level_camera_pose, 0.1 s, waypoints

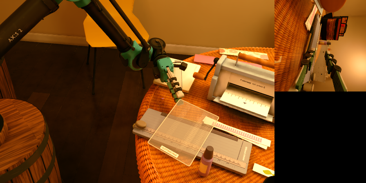R 165 600 754, 28 19 -94, -13 -96 -23, 32. Camera 668, 2 61 79, 100 -3 0
R541650438528519406487404477032

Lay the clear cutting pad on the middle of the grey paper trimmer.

R542652439529527408493405470032
